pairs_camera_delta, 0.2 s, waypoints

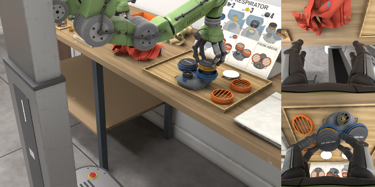R 263 -126 1392, 0 86 51, -67 -38 64, 55, tips 19 -36 146, 18 36 146, -18 35 147, -18 -35 147. L -91 -284 1603, 0 86 51, 61 40 -68, 126, tips 18 74 147, 18 -74 147, -18 -74 147, -18 74 147. Base. Camera 716, 0 -86 -51

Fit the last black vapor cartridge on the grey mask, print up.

R: position x=+1 y=+1 z=+1 grip=-15 thumb thumb_x=+0 thumb_y=+11 thumb_z=-2 index index_x=+0 index_y=-16 index_z=-3 middle middle_x=+0 middle_y=-16 middle_z=-3 ring ring_x=+0 ring_y=+16 ring_z=-3 | L: position x=+0 y=+0 z=+0 | base forward=+0 left=+0 turn_left=+0.0
